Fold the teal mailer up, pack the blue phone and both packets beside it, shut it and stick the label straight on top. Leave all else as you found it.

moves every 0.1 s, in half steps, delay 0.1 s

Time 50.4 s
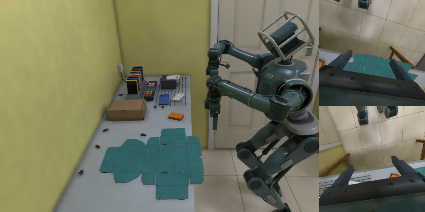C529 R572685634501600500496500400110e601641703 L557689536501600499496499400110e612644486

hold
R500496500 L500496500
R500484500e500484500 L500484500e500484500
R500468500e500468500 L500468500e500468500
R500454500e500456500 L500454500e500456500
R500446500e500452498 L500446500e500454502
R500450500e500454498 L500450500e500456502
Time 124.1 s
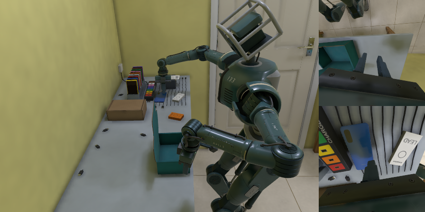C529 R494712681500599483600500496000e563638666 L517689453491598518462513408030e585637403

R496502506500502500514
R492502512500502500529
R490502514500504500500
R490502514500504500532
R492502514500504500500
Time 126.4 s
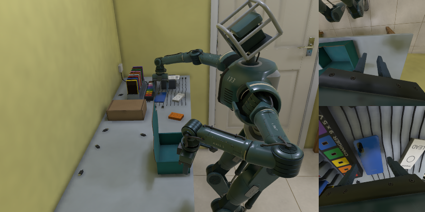C529 R488713690498598483599500487086e552641661 L517689453491598518462513408030e585637403

R500526492
R500532490
R500532492
R500534492
R500524494
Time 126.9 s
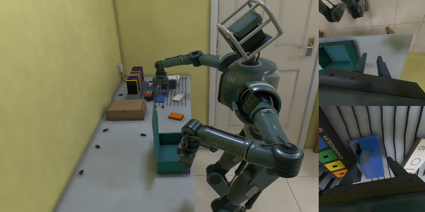C529 R488720688498598483599500486086e551644660 L517689453491598518462513408030e585637403

R500512496
R500504500
hold
R500502500500500500494
hold
R500502500500500500494
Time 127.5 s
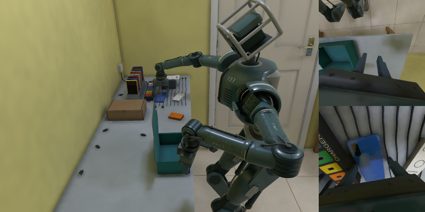C529 R488722687497598483599500487081e551645660 L517689453491598518462513408030e585637403

R502502500500500498494
hold
R500500500500500500494
hold
R500500500500500500494
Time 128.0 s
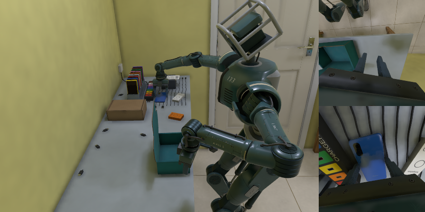C529 R488722687498598483599500487073e551645660 L517689453491598518462513408030e585637403

hold
hold
R500496502
R502478504
R504458508
R506448508e512470514
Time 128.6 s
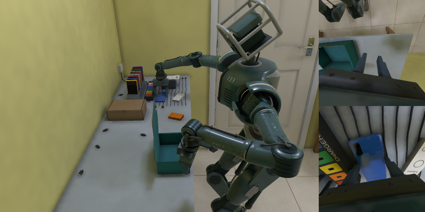C529 R488721687498598483599500487073e551645660 L517689453491598518462513408030e585637403

R506450508e514468510
R504468506e508482506
R502488502
hold
hold
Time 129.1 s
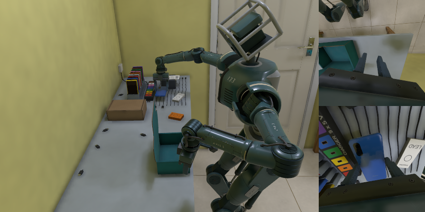C529 R489712689498598483599500487073e554639662 L517689453491598518462513408030e585637403

hold
hold
hold
L502500498
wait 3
R505494468
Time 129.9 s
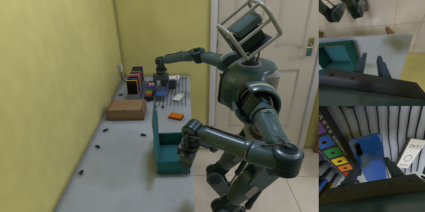C529 R489712689498598483599500487073e554639662 L517689453491598518462513408030e586638403

R512490436
R518484409500498500500
R519484399
R519484393498498500500
R521484393498498500500
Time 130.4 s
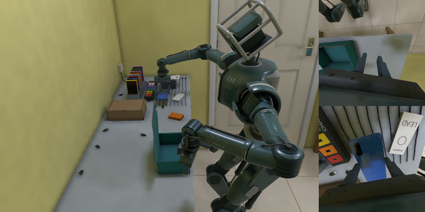C529 R493709670498599484599500487073e565636668 L517689453491598518462513408030e586638403

R521482393e522490503
R519484393498498500500e508488502
R519484393498496500500
R521484393
R519484393
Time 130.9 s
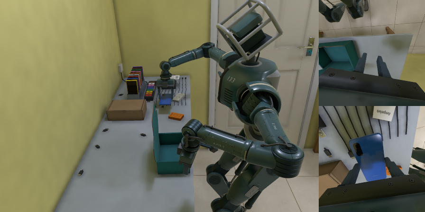C529 R498705642498599483599501489073e570634669 L517689453491598518462513408030e586637403

R519484395500498498500
R519484395
R519484395e466488487
R519484395498498500500e460486483
R519484395e451488477
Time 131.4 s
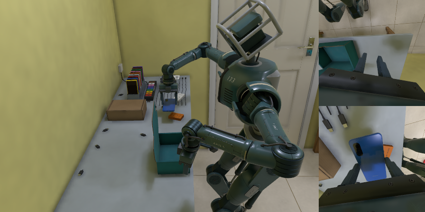C529 R503701614498599483600500490073e564633667 L517689453491598518462513408030e586637403

R521484395500496500500e447488473
R521486397e439486464
R519484397e439484462
R517482395498498500500e435486454
R517484395e430486442
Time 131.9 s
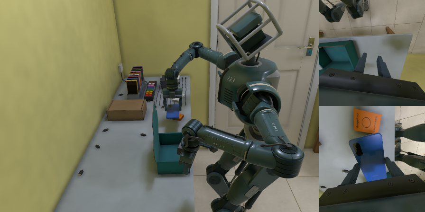C529 R508697586499599483600500493073e550629659 L517689453491598518462513408030e586638403

R517488395e430486434
R511490396500498500500e430488426
R507494396e432492416
R501496394500498500500e438490414
R497500394498498500500e443496406
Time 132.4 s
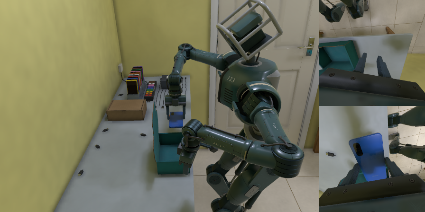C529 R511695558499599483600500494073e531625641 L517689453491598518462513408030e586637403

R493502392498498500500e449502401
R493504392e457504399
R493504394500498500500e465508397
R491506396e473510397
R489514404498498502500e481512404
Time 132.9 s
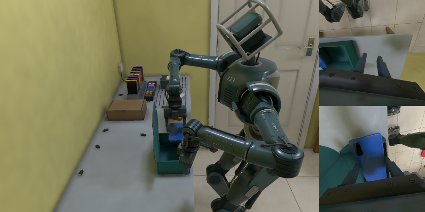C529 R509696529500599483600499496073e518626615 L517689453491598518462513408030e586637403

R488528416498498502500e488522416
R483550448e493536446
R479566481e497540474
R484572500e500540490 Le500506500
R490566502e500538494
